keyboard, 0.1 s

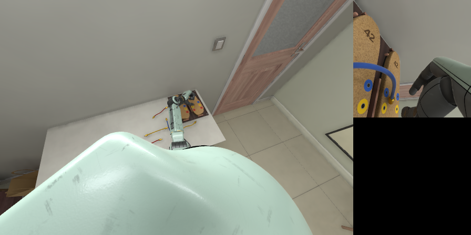R 137 804 623, 67 74 4, 15 -18 97, 16, tips 19 31 148, 21 81 150, 8 53 89, -14 49 80. Base. Head 43 60. Camera 1721, 0 87 50, 100 0 0

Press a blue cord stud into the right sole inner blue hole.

> a1 f10 w2
